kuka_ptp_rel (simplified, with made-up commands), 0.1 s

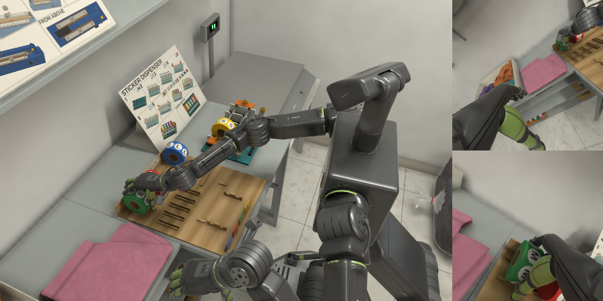R joints 78 -12 -91 48 24 -62 88, 669 126 834, 34 8 -94, 93 -13 33, 96, tips 15 -9 124, 24 104 125, 6 101 126, -10 40 66, -21 39 60. L joints 139 107 -99 125 -91 95 -161, 311 440 1019, -1 0 -100, -100 0 1, 96, tips 15 12 123, 21 -106 124, 4 -106 125, -13 -107 122, -28 -104 102. Torso joints 327. Base. Camera 147 783 1792, 23 -70 -68, -95 -31 0

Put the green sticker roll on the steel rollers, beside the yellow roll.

R: PTP_REL {A1 0.15, A2 0.07, A3 0.15, A4 0.16, A5 0.10, A6 -0.16, A7 -0.15}
R: GRIP(78.1)
R: SET_thumb({thumb_x 0.0, thumb_y 5.2, thumb_z 0.6})
R: SET_index({index_x -1.0, index_y -3.1, index_z 1.2})
R: SET_middle({middle_x 0.0, middle_y -3.5, middle_z 0.0})
